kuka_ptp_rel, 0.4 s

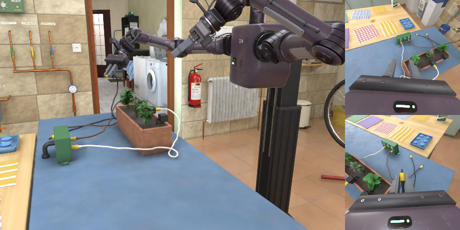R joints 83 37 -65 61 -62 11 -120, 723 -154 1062, 47 62 -63, 80 -60 0, 13. L joints 149 90 -110 124 -76 3 -66, 488 329 1183, 74 -19 -65, -25 -97 0, 34. Torso joints 696. Base. Camera 661 1188 1222, -18 -95 -27, -98 19 0

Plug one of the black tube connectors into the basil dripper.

R: PTP_REL {A1 -0.10, A2 0.31, A3 0.14, A4 0.40, A5 -0.01, A6 0.01, A7 0.09}
R: GRIP(0.0)
L: PTP_REL {A1 0.14, A2 -0.05, A3 0.12, A4 0.25, A5 -0.17, A6 0.02, A7 0.27}
SET_base({forward -15.3, left -1.9, turn_left -1.61})
